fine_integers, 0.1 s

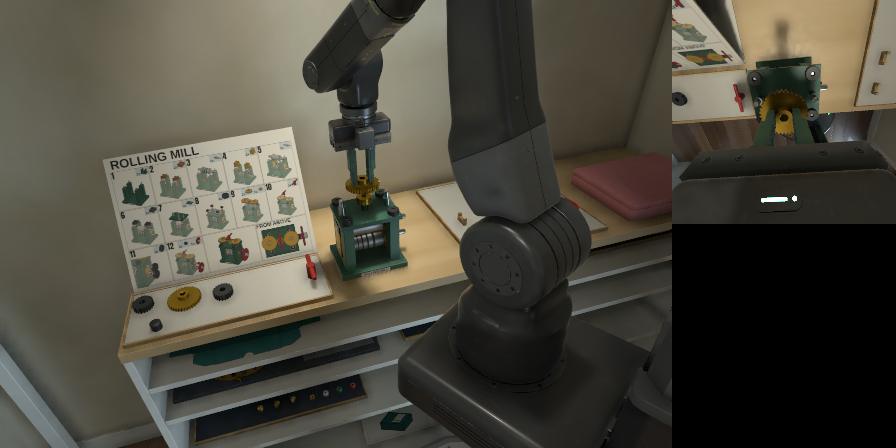R 442 -107 216, 0 1 -100, -50 -87 -1, 23. Camera -110 457 629, 63 -55 -55, -70 -71 -9
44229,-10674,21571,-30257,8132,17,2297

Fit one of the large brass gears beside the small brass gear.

42465,-14616,21117,-30335,8146,31,11
